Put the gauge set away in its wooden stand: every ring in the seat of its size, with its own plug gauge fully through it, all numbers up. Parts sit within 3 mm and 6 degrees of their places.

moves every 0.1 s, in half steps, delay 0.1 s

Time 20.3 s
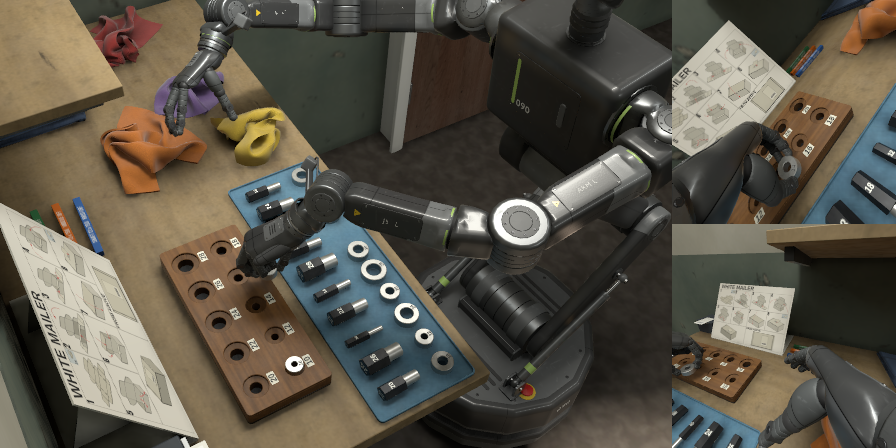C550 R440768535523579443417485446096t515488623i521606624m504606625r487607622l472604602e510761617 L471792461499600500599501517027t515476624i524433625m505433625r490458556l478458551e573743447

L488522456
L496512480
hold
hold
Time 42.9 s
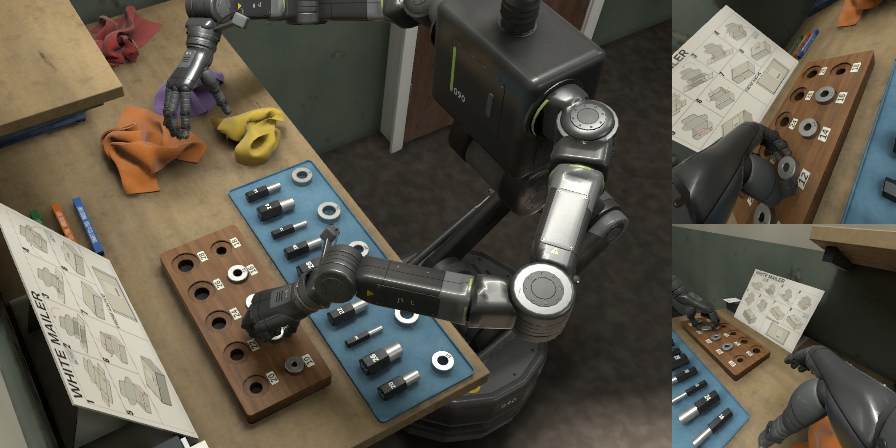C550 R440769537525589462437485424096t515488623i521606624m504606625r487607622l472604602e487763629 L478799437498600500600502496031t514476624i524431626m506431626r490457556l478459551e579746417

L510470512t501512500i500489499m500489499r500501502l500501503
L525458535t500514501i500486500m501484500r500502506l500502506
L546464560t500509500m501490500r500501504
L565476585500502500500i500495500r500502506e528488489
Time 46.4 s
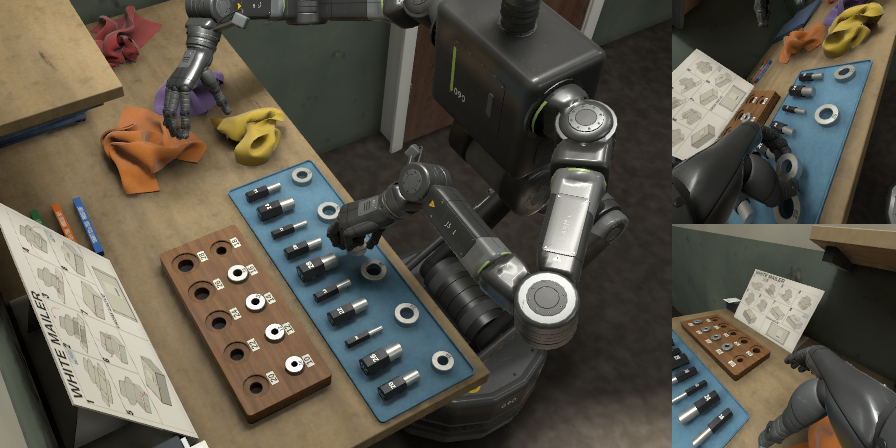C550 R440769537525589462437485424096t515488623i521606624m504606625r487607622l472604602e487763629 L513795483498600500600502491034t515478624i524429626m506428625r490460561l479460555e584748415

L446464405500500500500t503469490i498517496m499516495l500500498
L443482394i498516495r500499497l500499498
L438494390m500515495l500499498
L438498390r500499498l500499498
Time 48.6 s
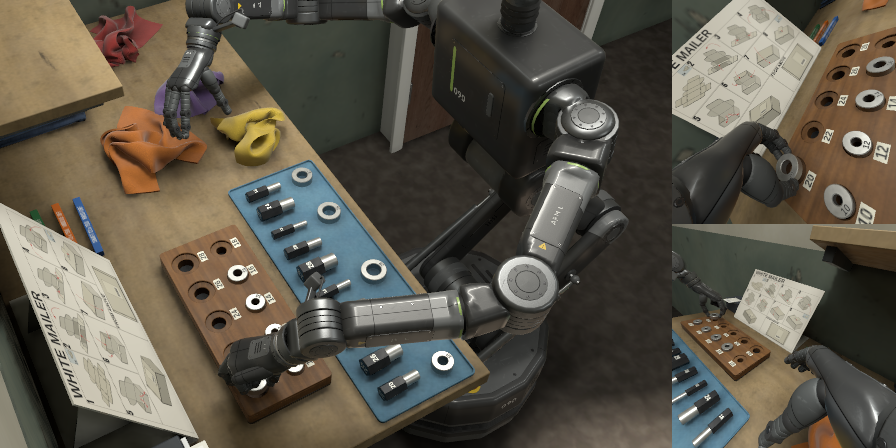C550 R440769537525589462437485424096t515488623i521606624m504606625r487607622l472604602e487762629 L471797411498600500600502491034t515478624i524430625m506429625r490458556l478458551e572745420

L502508501
L502508501
L502508501t504468489
hold
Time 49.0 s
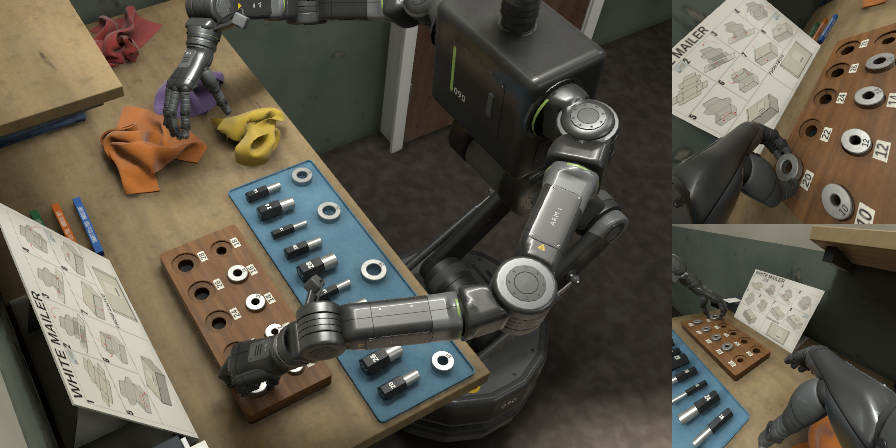C550 R440769537525589462437485424096t515488623i521606624m504606625r487607622l472604602e487762629 L471799412498600500600502491034t515478624i524430625m506429625r490458556l478458551e572746420

hold
hold
L502502501500498500500t502480495i498510498m500509497
L502502501500496500500t500497500i500502500m500502500
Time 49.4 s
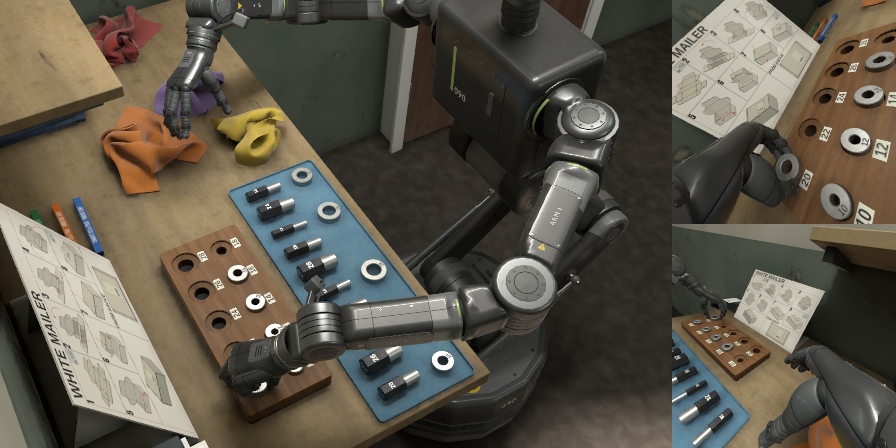C550 R440769537525589462437485424096t515488623i521606624m504606625r487607622l472604602e487762629 L471799412498600500600502491034t515478624i524430625m506429625r490458556l478458551e572746420

L503502499500494500500t500501500i500499500m500499500
L503502499500494500500t500501500i500498500m500498500
L504502500500494500500t500501500i500498500m500498500
L504500502500494500500t500502500i500497500m500497500
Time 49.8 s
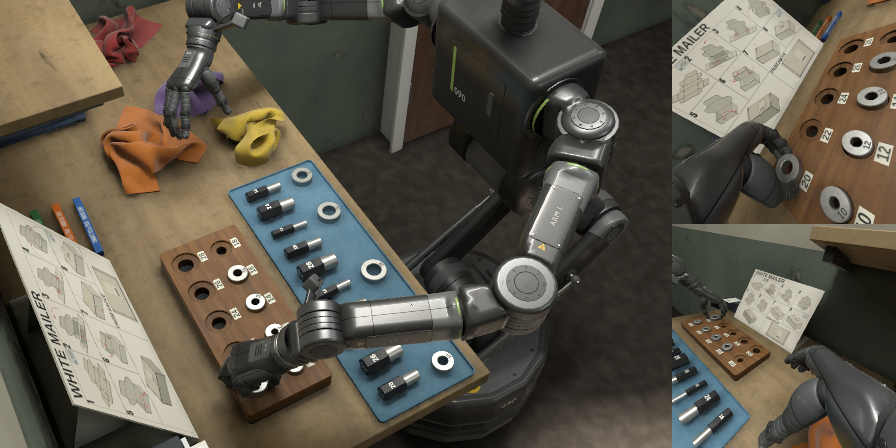C550 R440769537525589462437485424096t515488623i521606624m504606625r487607622l472604602e487762629 L471799412498600500600502495038t515481624i524428626m506427625r490458556l478458551e573746420

L505486504t501507500i500493500m500493500r500501502l500501502
L505472513t501514500i500488500m500488500r500501504
L508460539t501511500i500491500m500491500r501503505l501502505
L511462572t500505500r500501506l501501503e514476489
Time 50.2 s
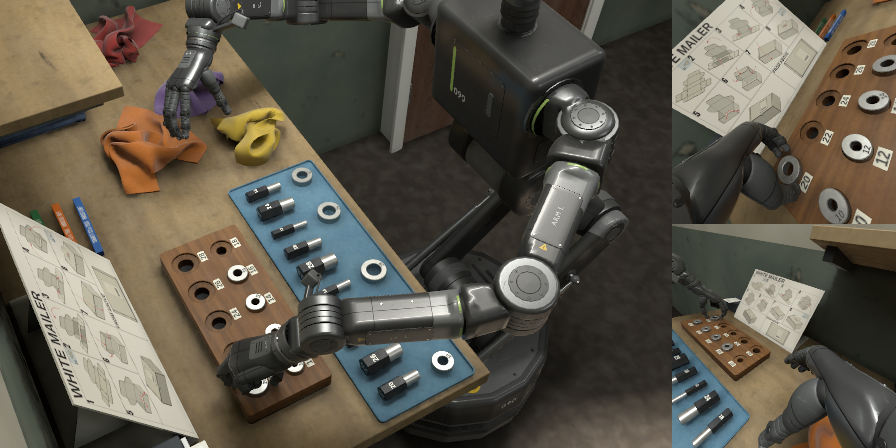C550 R440769537525589462437485424096t515488623i521606624m504606625r487607622l472604602e487762629 L471796413498600500600502497056t515489625i524419626m506418625r490459559l478459553e574744419

L514474603500502500500e513480491
L517486620t500498500r500499503l501502503e504486495
L518496627r500500502
L519498630500502500500r500500502l500501503
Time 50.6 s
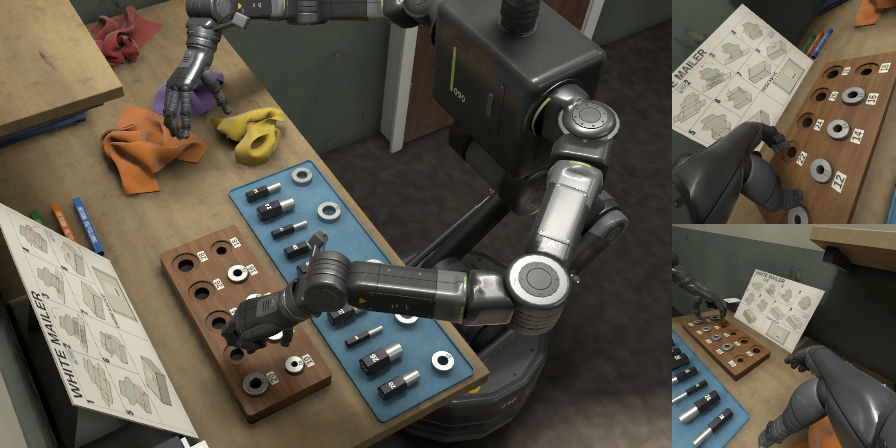C550 R440769537525589462437485424096t515488623i521606624m504606625r487607622l472604602e487763629 L474792434498600499600502496060t515491625i524416626m506416625r490460564l479461557e576741417

L518498631
L519498630r500500501
L518498631503502499500
L519500630e454504526
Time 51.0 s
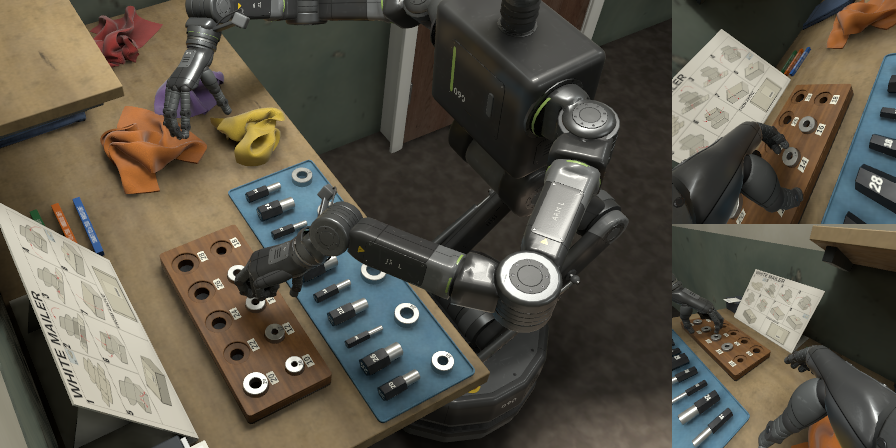C550 R440769537525589462437485424096t515488623i521606624m504606625r487607622l472604602e487763629 L477792460498600499600502496060t515491625i524416626m506416625r490460566l478461559e570743420

L518500631500504500500e447502532
L517498629e438504541
L517498629e435510546
L517498629502502501500e433510554
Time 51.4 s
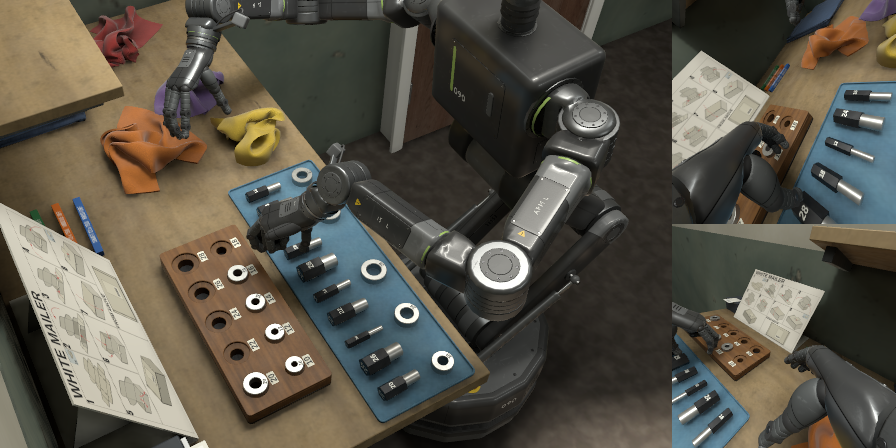C550 R440769537525589462437485424096t515488623i521606624m504606625r487607622l472604602e487763629 L480792486498600499600502494060t515491625i524416626m506416625r490460566l478461559e559744427

L519498630e432510562
L519498630500502500500e430510570
L520500628500502500500e430510579
L520502628e434510586
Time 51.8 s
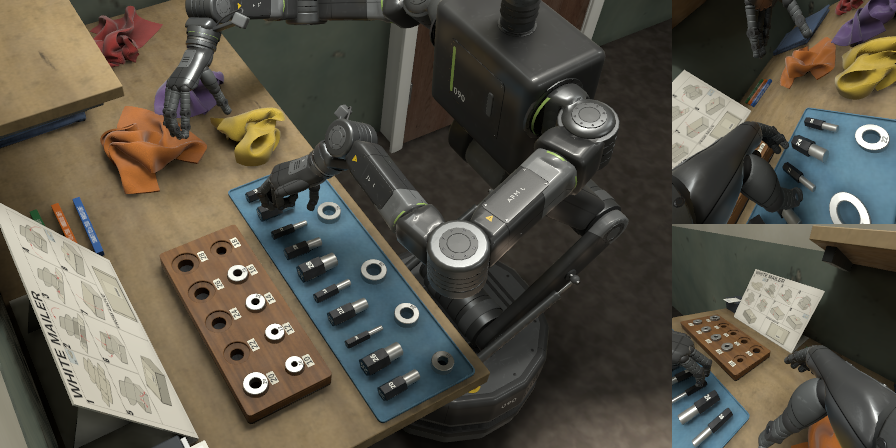C550 R440769537525589462437485424096t515488623i521606624m504606625r487607622l472604602e487763629 L483792511498600500600502493060t515491625i524416626m506416625r490460566l478461559e545745441

L517510615e445514585
L514520598e457518579
L511526572
L509522546500502500500
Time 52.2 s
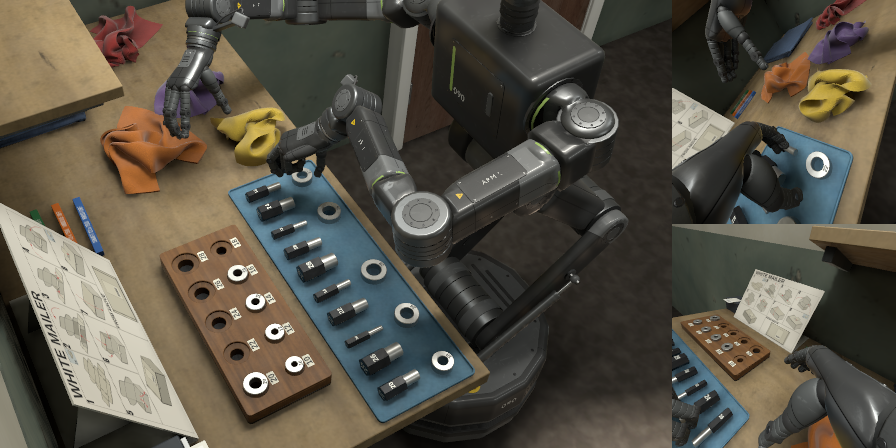C550 R440769537525589462437485424096t515488623i521606624m504606625r487607622l472604602e487763629 L486795534498600500600502492060t515491625i524416626m506416625r490460566l478461559e536749456

L506512521
L504504506
hold
hold
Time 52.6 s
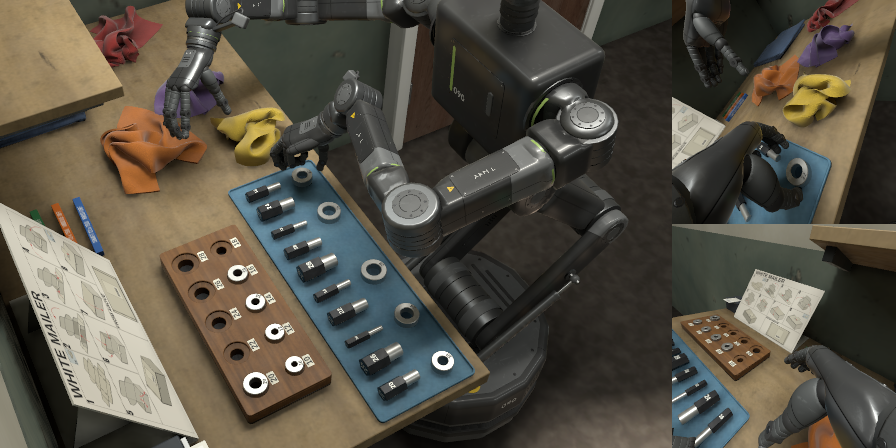C550 R440769537525589462437485424096t515488623i521606624m504606625r487607622l472604602e487763629 L487798538498600500600502491060t515491625i524416626m506416625r490460566l478461559e535750459

hold
L503514499t500495500i500505500m500505500e505524503
L503530499502498501500e511548505
L503538499m500505500e512548503
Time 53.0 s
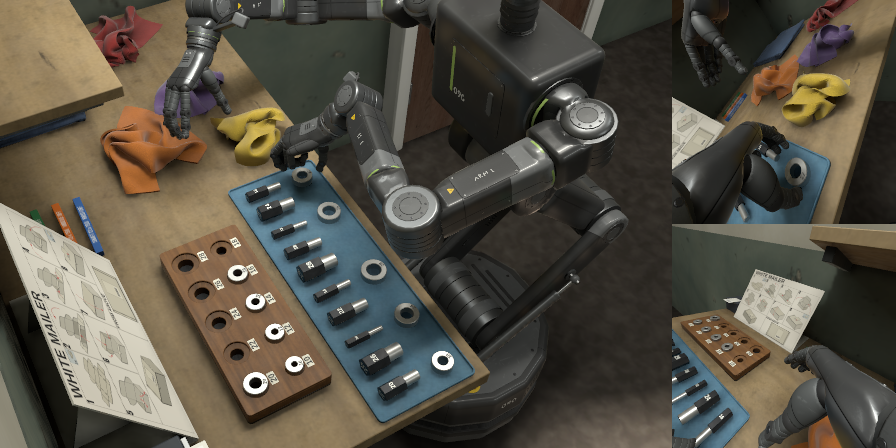C550 R440769537525589462437485424096t515488623i521606624m504606625r487607622l472604602e487763629 L487801538498600500600502492053t515488625i524420626m506419625r490460566l478461559e536754459

L503530499t500496500i500505500m500505500
L503518499t500496500i500505500m500505500
Li500506500m500505500
L503498499t499496500i500506500m500505500
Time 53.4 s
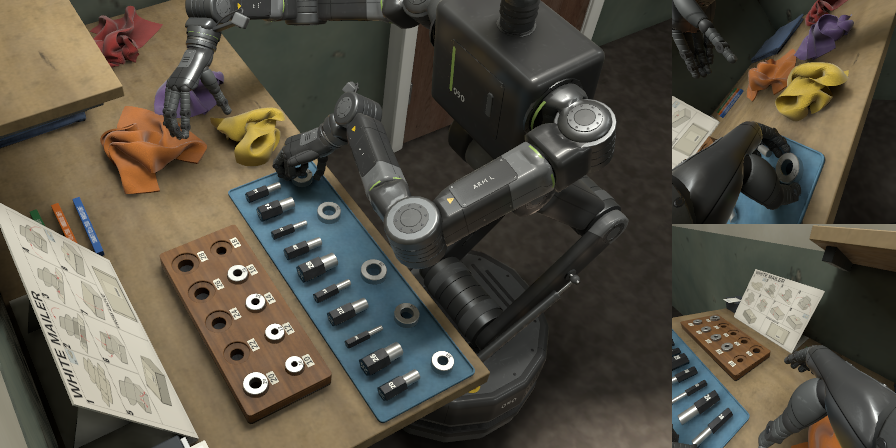C550 R440769537525589462437485424096t515488623i521606624m504606625r487607622l472604602e487763629 L487805538498600501600502492043t516483625i524425626m506425625r490460566l478461559e537758459

Lt499496500i500506500m500505500
Lt500496500i499502500m500505500
Lt500494499i499504499m500503499
Lt502482496i498509497m500507497r500500498l501499498
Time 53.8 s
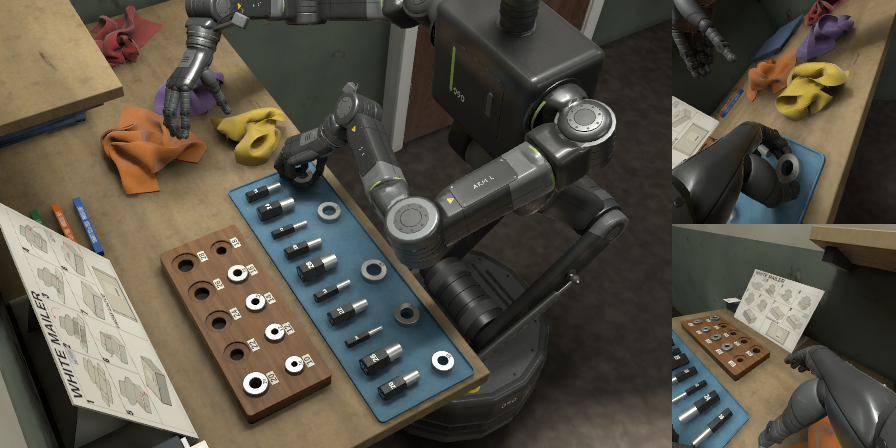C550 R440769537525589462437485424096t515488623i521606624m504606625r487607622l472604602e487763629 L487805538498600501600502492039t515482625i524428626m506428626r490460566l478461559e537758459

L503496499t503471492i498515496m500513495r500500497
L503484499t503468491i498516496m500514495l501499497
L500468496t503468491i498517496m500515495r500500497
L497448483r500500497l500500498
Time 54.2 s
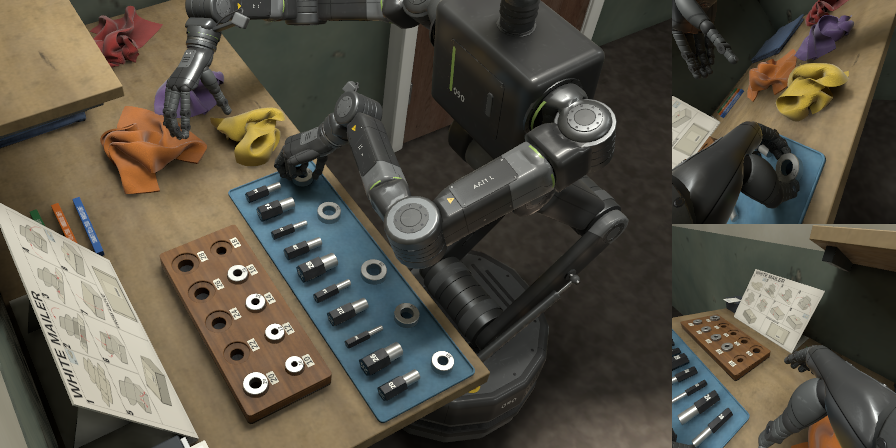C550 R440769537525589462437485424096t515488623i521606624m504606625r487607622l472604602e487763629 L487803538498600501600502492036t515480624i524429625m506429625r490460563l479460556e537757459

L495436464t502469490l500500498
L487438431i498517495r500500497l500500498
L480448399e533462427
L474470376r500499497l500499498e548470415
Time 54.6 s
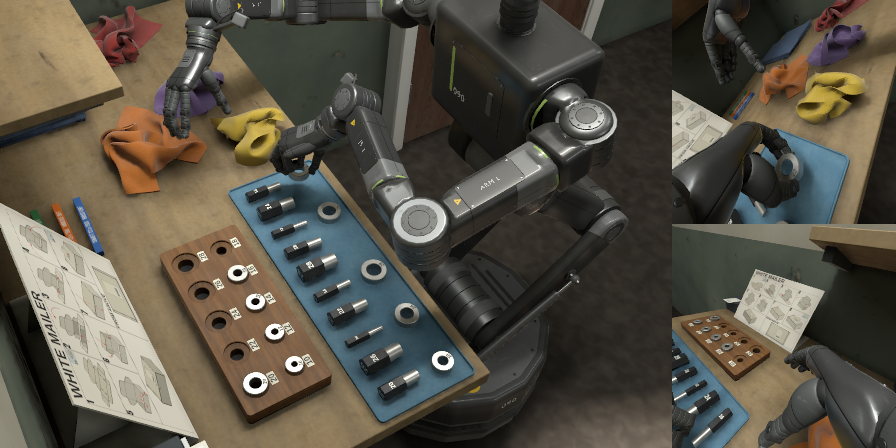C550 R440769537525589462437485424096t515488623i521606624m504606625r487607622l472604602e487763629 L484792525498600500600502492036t515480624i524429625m506429625r490460560l479460554e541751449

L473486369
L472496366
L471496363t503469490r500499498l500499498
L471498363
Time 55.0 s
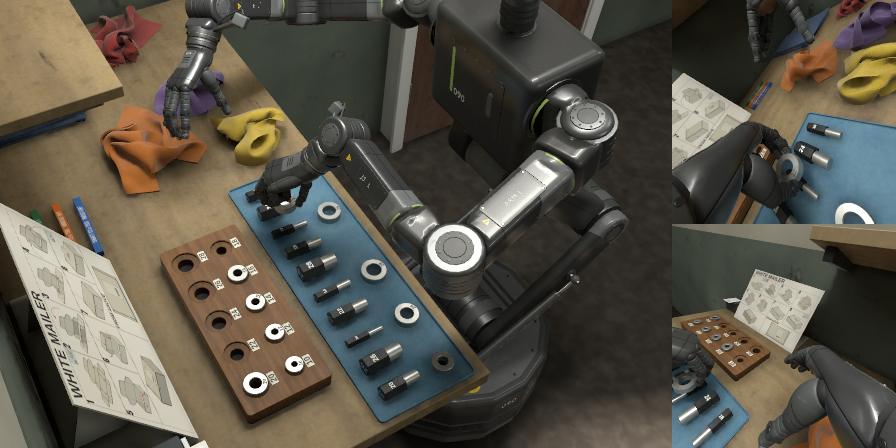C550 R440769537525589462437485424096t515488623i521606624m504606625r487607622l472604602e487763629 L478790499498600501600502492035t515480624i524429625m506429625r490459558l478459552e553748434

L471498363
L471498363r499499499e549486459
L471498363e543484467
L471498363
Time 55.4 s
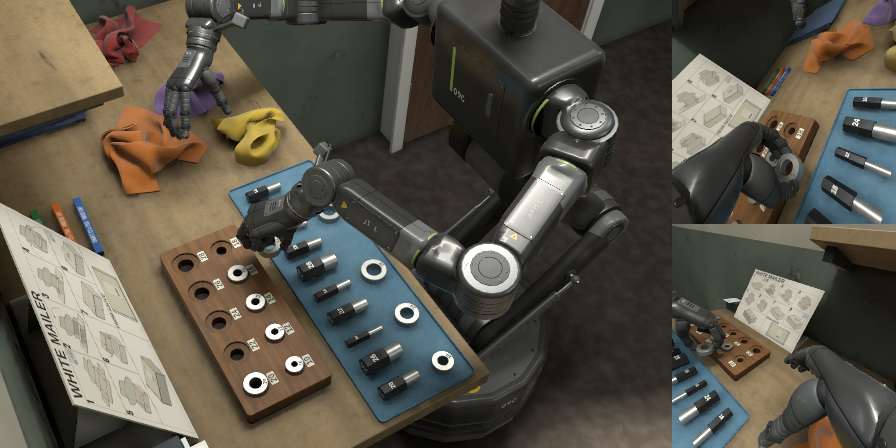C550 R440769537525589462437485424096t515488623i521606624m504606625r487607622l472604602e487763629 L472791472498600501600502492035t515480624i524429625m506429625r490458556l478458551e563746425

L473498364
L473498364
L472500366
L474508376
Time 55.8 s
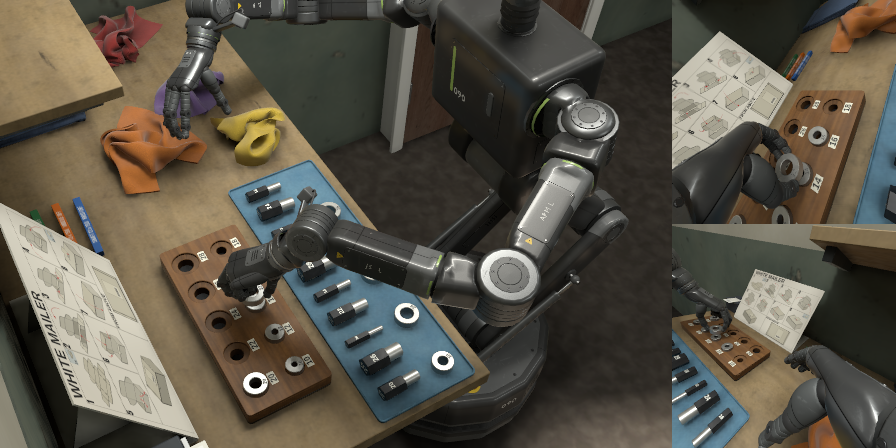C550 R440769537525589462437485424096t515488623i521606624m504606625r487607622l472604602e487762629 L465791445498600501600502492035t515480624i524429625m506429625r490458556l478458551e567745423

L479520396
L485526426
L491524451
L496512476
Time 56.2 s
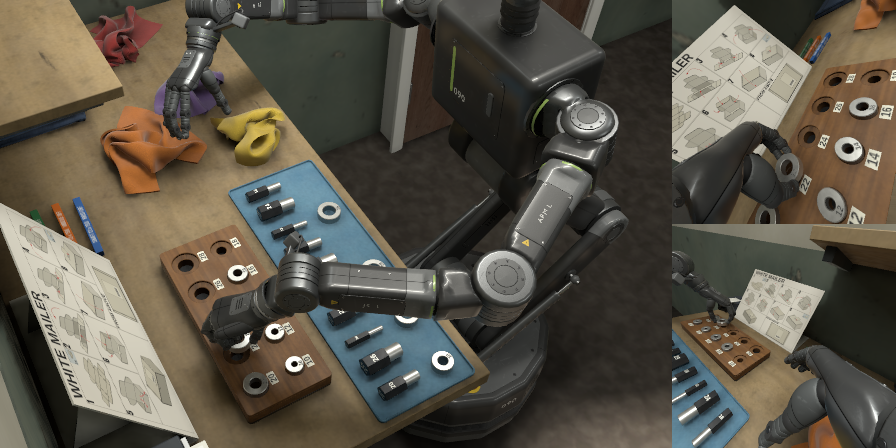C550 R440769537525589462437485424096t515488623i521606624m504606625r487607622l472604602e487762629 L462796429498600501600502492035t515480624i524429625m506429625r490458556l478458551e565748424

hold
hold
hold
hold
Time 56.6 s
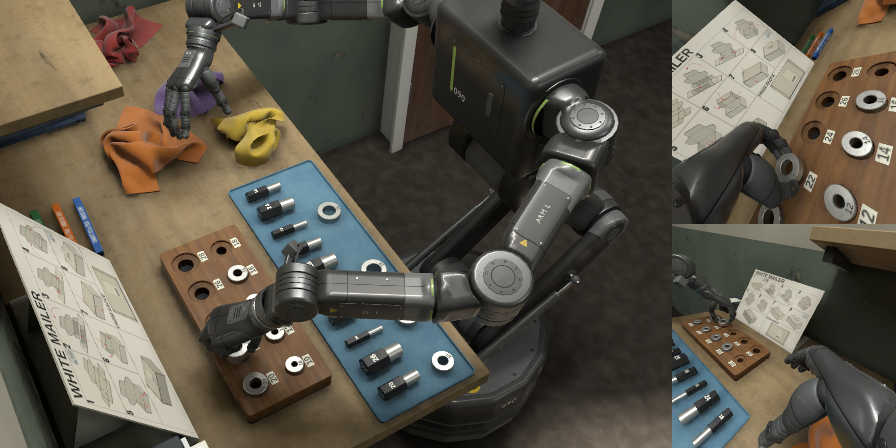C550 R440769537525589462437485424096t515488623i521606624m504606625r487607622l472604602e487762629 L461797427498600501600502492035t515480624i524429625m506429625r490458556l478458551e565748424

L502500501
L504504502
L504508502
L504508502
L502508501
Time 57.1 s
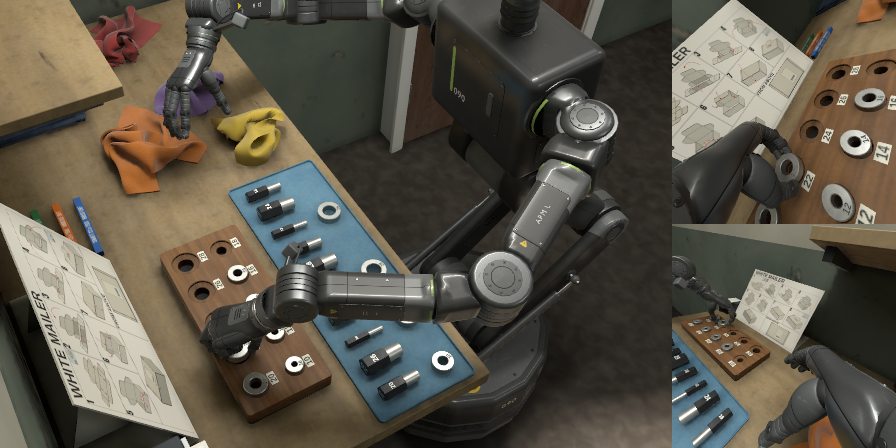C550 R440769537525589462437485424096t515488623i521606624m504606625r487607622l472604602e487762629 L462798428498600501600502492035t515480624i524429625m506429625r490458556l478458551e565749425

L502506501
L503504499
hold
Lt504469490r500499500
hold
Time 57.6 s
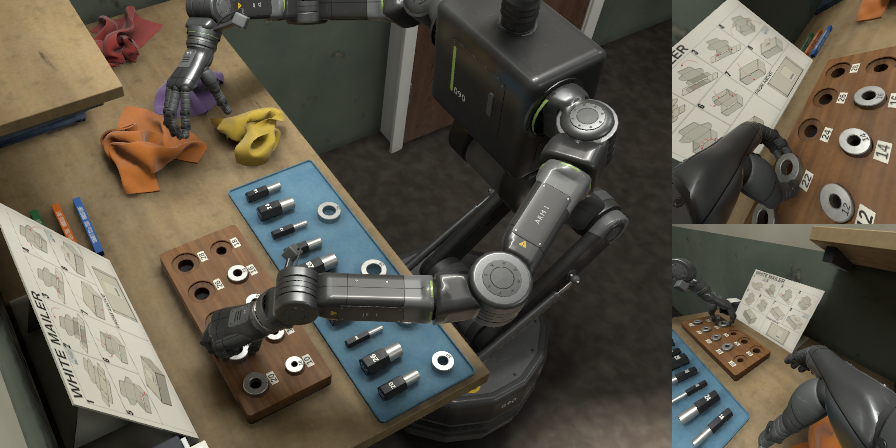C550 R440769537525589462437485424096t515488623i521606624m504606625r487607622l472604602e487762629 L462799428498600501600502492035t515480624i524430625m506429625r490457556l478458551e565749425

L503498499
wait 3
Lt504470491i498516496
L502500501500498500500t502485497i499508498m500507498
L502502501500496500500t500501500i499500500m500500501
L504502502500496500500i500499500m500499500
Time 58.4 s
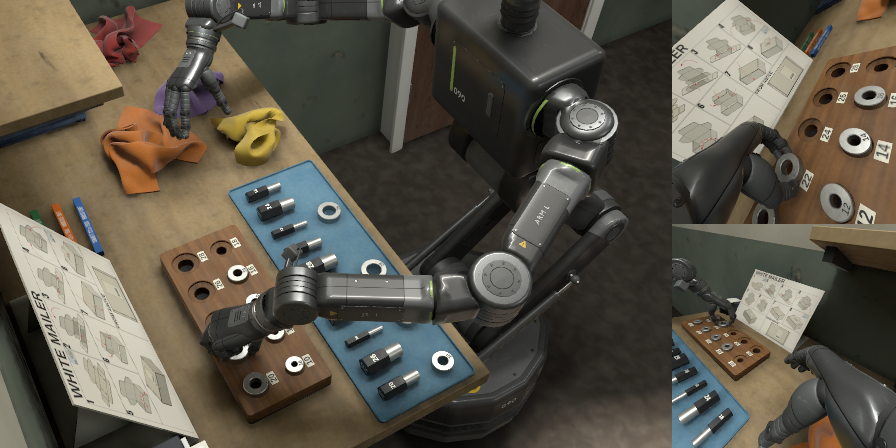C550 R440769537525589462437485424096t515488623i521606624m504606625r487607622l472604602e487762629 L461799428498600501600502493036t515480624i524429626m506428625r490457556l478458551e564749425

L504502500500496500500t500502500i500499500m500499500
L504502500500494500500t501502500i500498500m500498499
L504498500t501504500i500497500m500497499
L508486502t501510500i499491499m500491499r500500503l500501501
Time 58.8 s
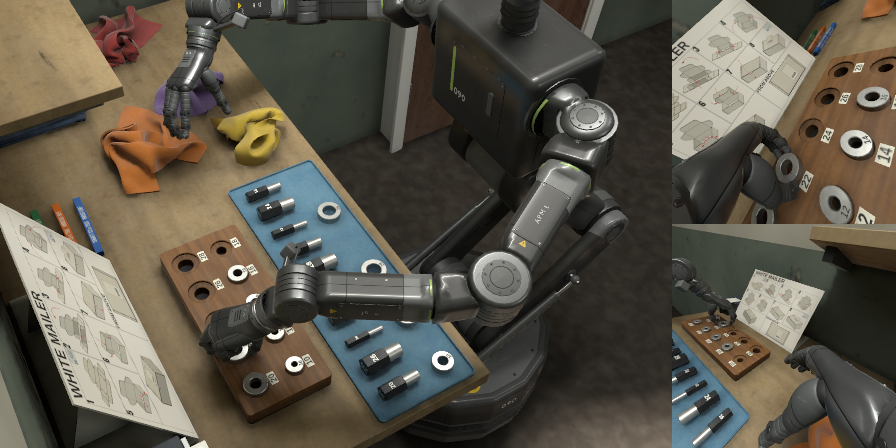C550 R440769537525589462437485424096t515488623i521606624m504606625r487607622l472604602e487762629 L461799428498600500600502496040t514481624i524426626m506426625r490457556l478458551e565749425

L518470504t501514500i500488500m500488500r500501504l501502506
L543458512t500509500i500491500m500491500r500502507l500501504
L575462523t500503500m500496500l500501503
L607476532r500500503l501502503
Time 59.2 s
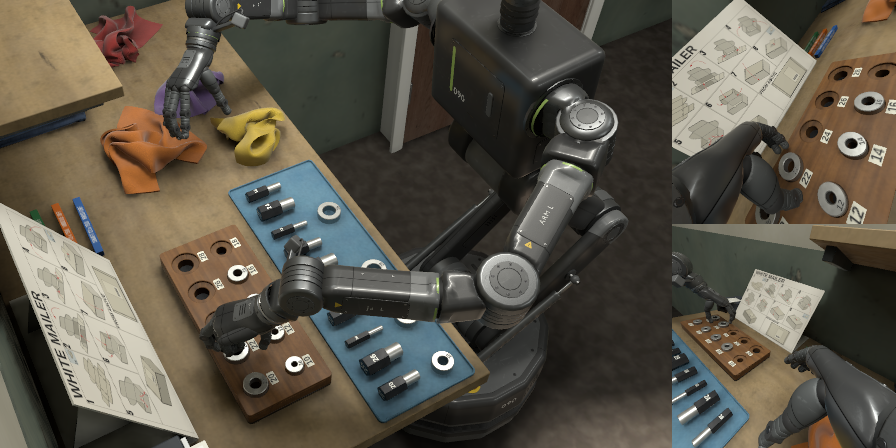C550 R440769537525589462437485424096t515488623i521606624m504606625r487607622l472604602e487762629 L467794429498600500600502497064t515493624i524415626m506414625r490459561l478460555e572747420

L624488538500502500500r500500502l501502503e608492457
L634498541r500500502e613490464
L634500541501504498500
L633502543503504499500l500499501
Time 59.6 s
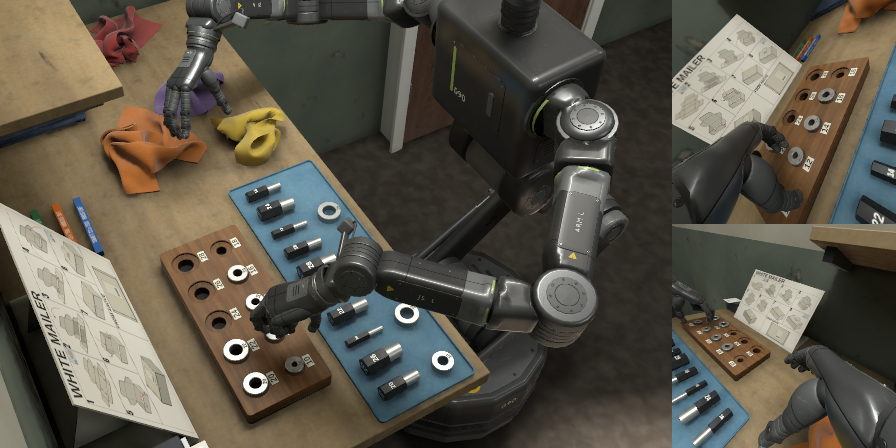C550 R440768537525589462437485424096t515488623i521606624m504606625r487607622l472604602e487762629 L491792437497600499600503496063t515492624i524415626m506414625r490459565l479462558e594745412

L633502543501504498500r500501501
L633502543501504498500l500499501
L631502542501504498500
L619510538501504498500
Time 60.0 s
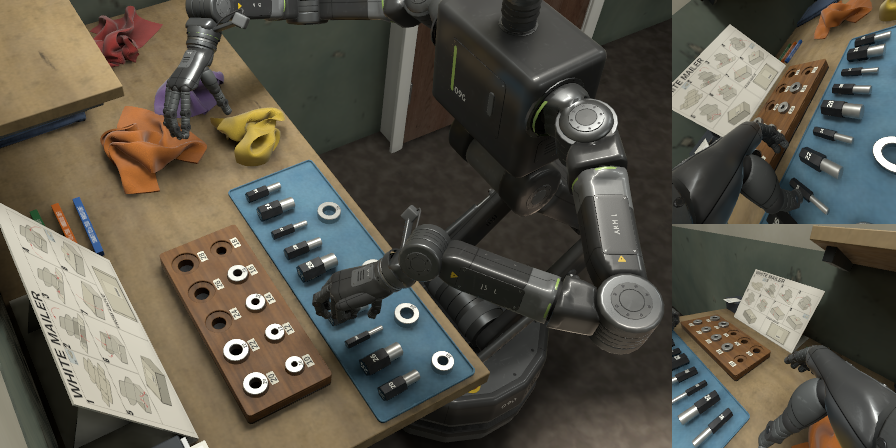C550 R440769537525589462437485424096t515488623i521606624m504606625r487607622l472604602e487762629 L517792445497600499600503493063t515492624i524415626m506414625r490460566l478461559e617743411

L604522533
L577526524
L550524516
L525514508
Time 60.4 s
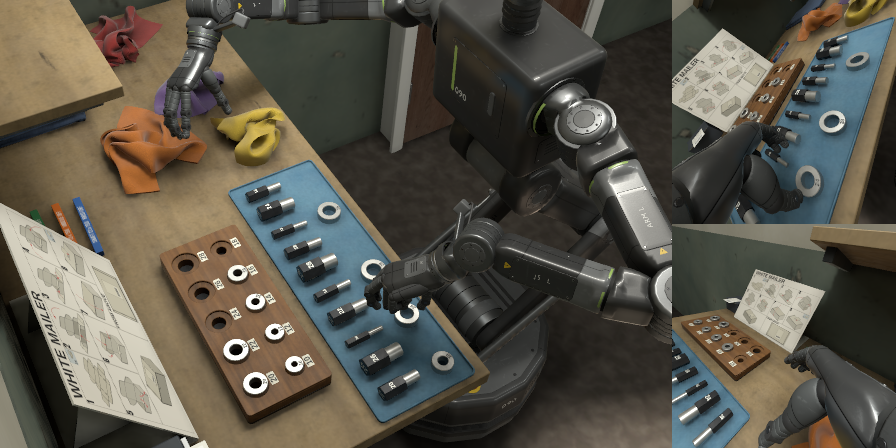C550 R440768537525589462437485424096t515488623i521606624m504606625r487607622l472604602e487762629 L535796451498600499600502492063t515492624i524415626m506414625r490460566l478461559e631740414

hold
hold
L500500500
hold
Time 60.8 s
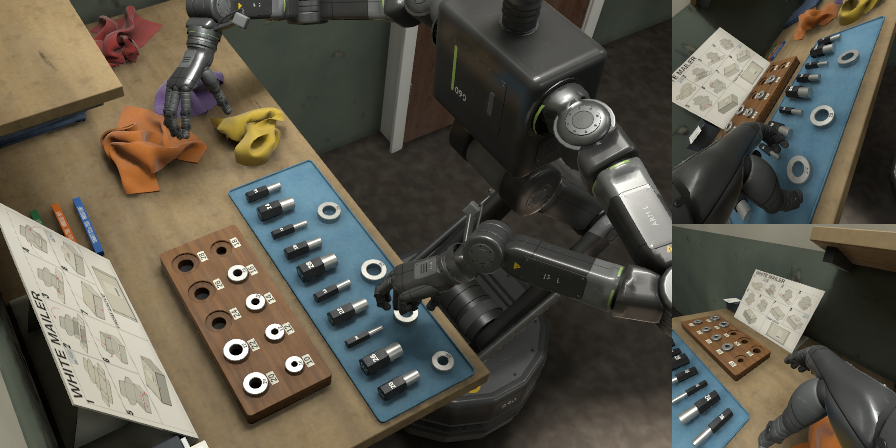C550 R440769537525589462437485424096t515488623i521606624m504606625r487607622l472604602e487762629 L537798451498600500600502492063t515492624i524415626m506414625r490460566l478461559e632740414

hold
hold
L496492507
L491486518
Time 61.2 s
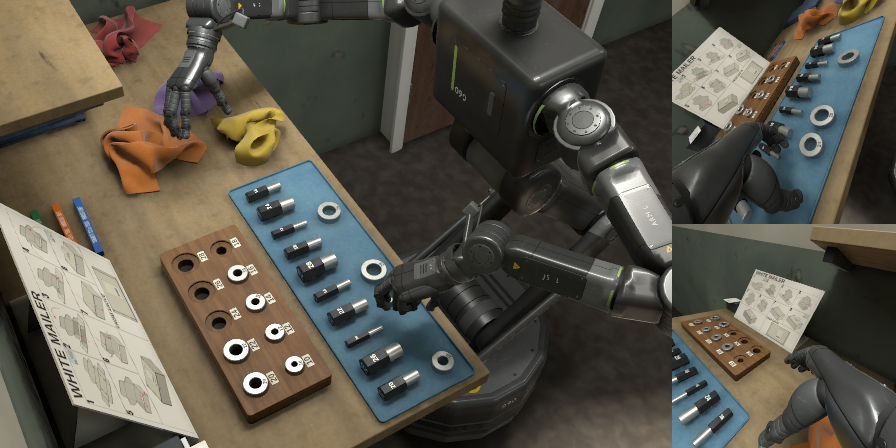C550 R440769537525589462437485424096t515488623i521606624m504606625r487607622l472604602e487762629 L537798451498600500600502492063t515492624i524415626m506414625r490460566l478461559e632740414

L484488532
L481496540e456514490
L482504536
L488508525
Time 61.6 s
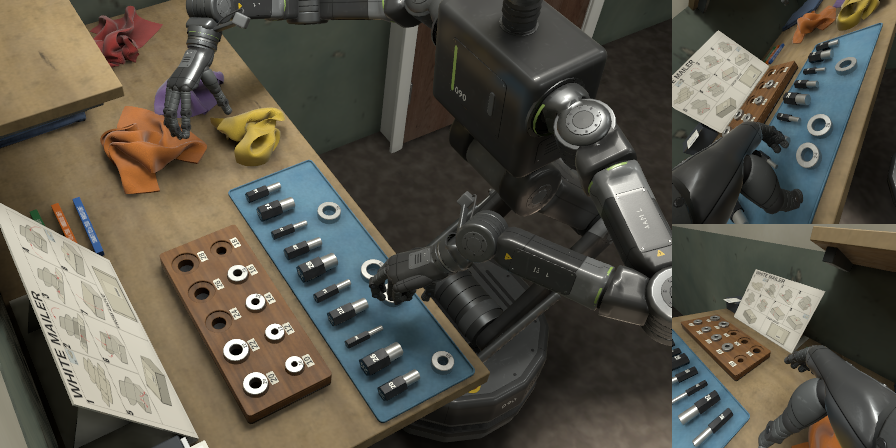C550 R440769537525589462437485424096t515488623i521606624m504606625r487607622l472604602e487762629 L534796458498600500600502492063t515492624i524415626m506414625r490460566l478461559e624743413

L497508512
hold
hold
hold
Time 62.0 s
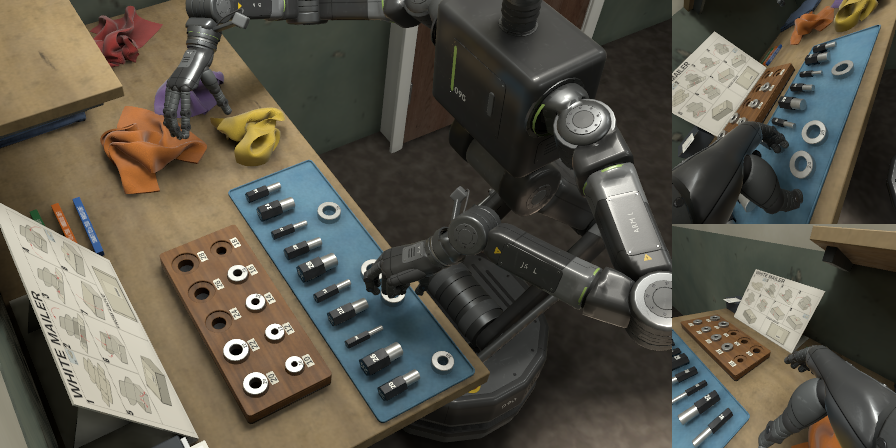C550 R440769537525589462437485424096t515488623i521606624m504606625r487607622l472604602e487762629 L533798460498600500600502492063t515492624i524415626m506414625r490460566l478461559e623744412

L496504507t500496500i500502500m500503500
L492512516502502501500t500494500i500505500m500505500
L493526519t500494500
L496534513t500499500i499500500m501500500
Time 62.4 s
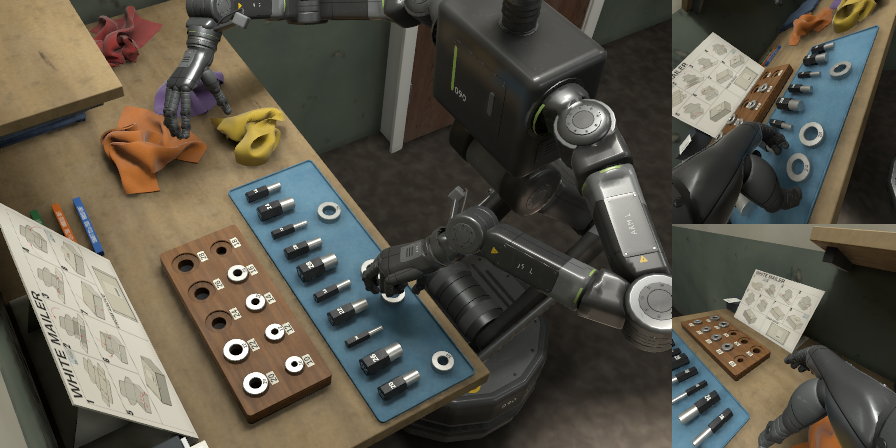C550 R440769537525589462437485424096t515488623i521606624m504606625r487607622l472604602e487762629 L532800462498600501600502491054t515488624i524419626m506418625r490460566l478461559e620746412

L499530506t500491500i499504500m500504500r500500499
L501522503t500499500i500502500m500502500r500500501
L502512501t500492500i500505500m500504500r500500499
Lt500503500i501500500m500500501r500500501
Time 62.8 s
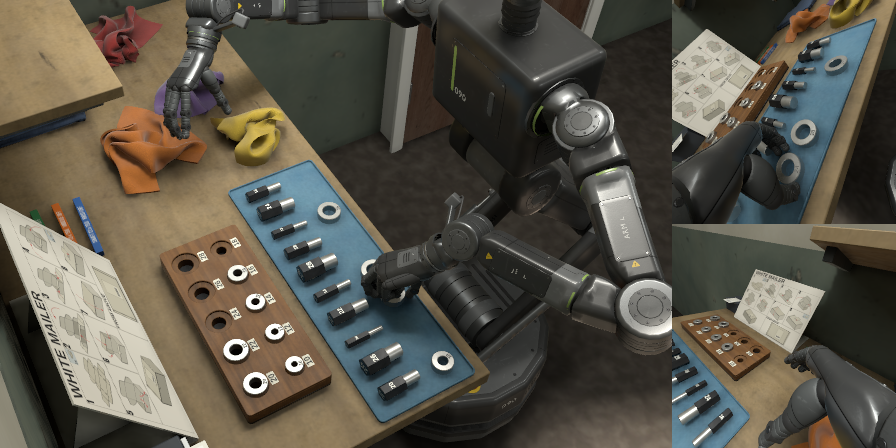C550 R440769537525589462437485424096t515488623i521606624m504606625r487607622l472604602e487762629 L531806463498600501600502491047t515483624i524421626m506421625r490460566l478461559e619749413

Li500499500m500499500
Lm500499500
hold
Lt500495500i500505500m500505500
hold
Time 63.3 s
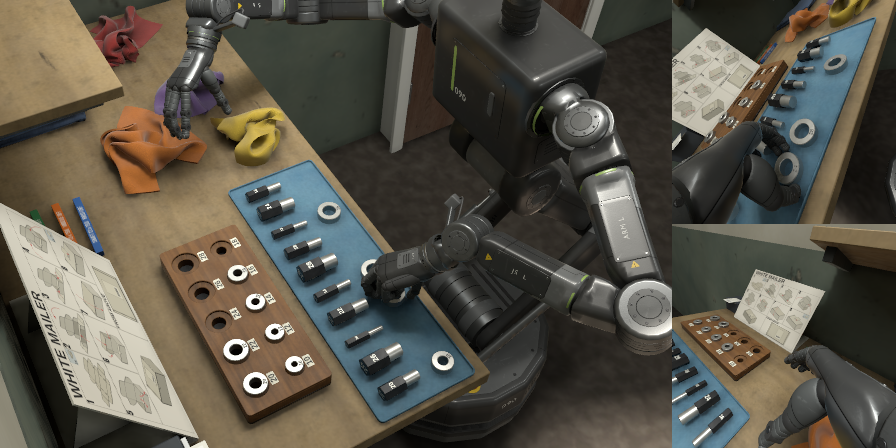C550 R440769537525589462437485424096t515488623i521606624m504606625r487607622l472604602e487762629 L531806463498600501600502491050t515486624i524421626m506420625r490460566l478461559e619749413

Li500506500m500505500
Lt500501500i500506500m500505500
Lt500501500i500501500m500505500
Lt500494499i500503499m500503499r500500499
Lt502479496i499508498m500506498r500500497l501500498
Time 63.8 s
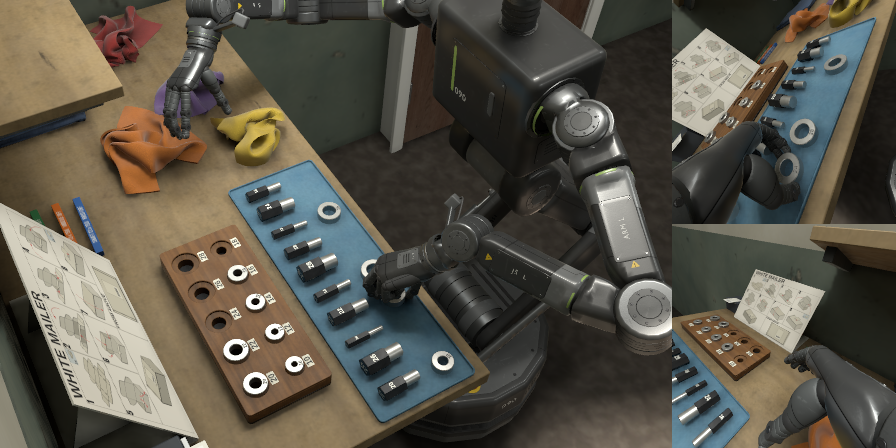C550 R440769537525589462437485424096t515488623i521606624m504606625r487607622l472604602e487762629 L531806463498600501600502491042t515484624i524427626m506427626r490460566l478461559e619749413

L503498499t503468492i498514497m500511496
Lt503468491i498515496m499513495r500500497l501499497
Lt503468491i498517496m499515495r500500497
L500490500r500500497l501500498
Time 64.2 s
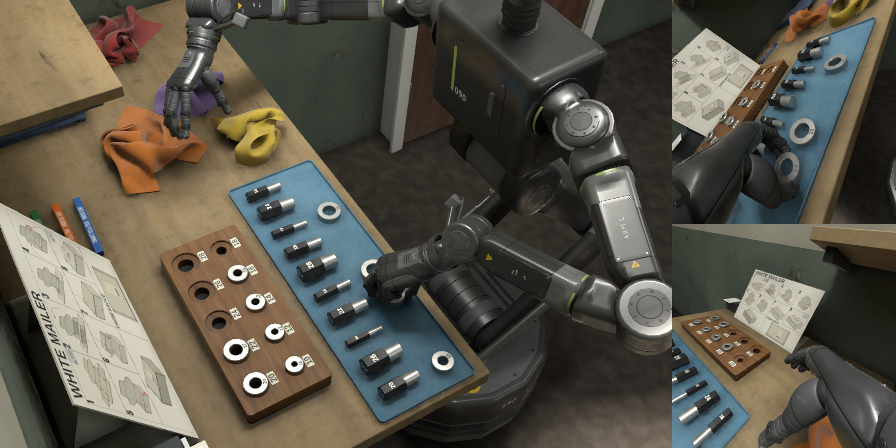C550 R440769537525589462437485424096t515488623i521606624m504606625r487607622l472604602e487762629 L532806463498600501600502491038t515480624i524427625m506427625r490460563l479460557e620749413

L500478500m500515495r500500497l500500498
L492460498t502469490r500500497l500500498
L480444495
L453436491r500499497l500499498
